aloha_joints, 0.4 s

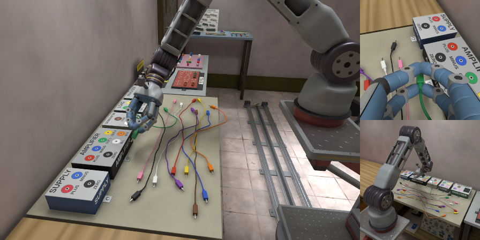R joints 2 45 105 78 46 -52, 863 155 124, 24 69 -68, 96 -28 5, 0, tips 18 -3 146, 18 6 147, -18 8 146, -18 -8 146. Torso joints 467. Base. Camera 659 776 514, 9 -86 -49, -99 -11 2
[0.034, 0.779, 1.839, 1.356, 0.797, -0.911, 0.00, 0.018, -0.003, 0.146, 0.018, 0.006, 0.147, -0.018, 0.008, 0.146, -0.018, -0.008, 0.146, 0.467, 0.000, 0.000, 0.000]

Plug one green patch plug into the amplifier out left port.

[-0.043, 0.679, 1.718, 0.810, 0.718, -0.456, 0.00, 0.018, 0.030, 0.122, 0.018, -0.041, 0.105, -0.018, -0.036, 0.109, -0.018, 0.036, 0.109, 0.467, 0.000, 0.000, 0.000]
